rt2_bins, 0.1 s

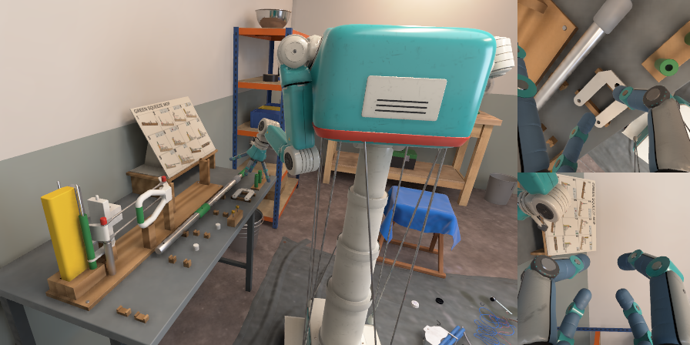R 308 125 434, 3 100 -3, 71 0 70, 42, tips 0 -28 123, 28 0 123, 0 28 123, -28 0 123. L 266 431 107, 5 37 -93, 97 -26 -5, 30, tips 0 22 123, 94 0 111, 0 -22 123, -96 0 109. Base. Camera -920 295 584, 93 7 -37, 9 -99 4

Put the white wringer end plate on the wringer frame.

0 128 128 128 128 128 128 170 128 128 128 128 128 128 128 128 128 128 128 128 128 124 123 128 129 130 195 128 128 128 128 128 128 128 128 128 128 128 128 128 128 128
